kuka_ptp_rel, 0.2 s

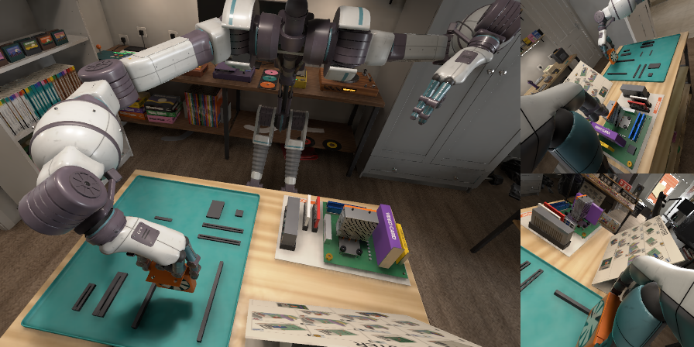R joints 101 39 -77 69 113 -74 -65, 829 -181 172, 0 0 -100, -1 100 0, 58, tips 22 4 154, 21 110 155, 9 55 79. L joints 121 119 -71 139 119 -74 -17, 331 429 385, 0 0 -100, -77 64 0, 119, tips 21 12 152, 34 -127 155, 9 -129 155. Torso joints 478. Base. Camera 1056 16 694, -74 -7 -67, -15 99 7

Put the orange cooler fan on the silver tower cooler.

R: PTP_REL {A1 2.90, A2 0.20, A3 0.69, A4 0.60, A5 0.75, A6 -2.57, A7 2.18}
R: GRIP(42.9)
L: PTP_REL {A1 -0.08, A2 -0.07, A3 -0.08, A4 0.02, A5 -0.10, A6 0.07, A7 0.06}
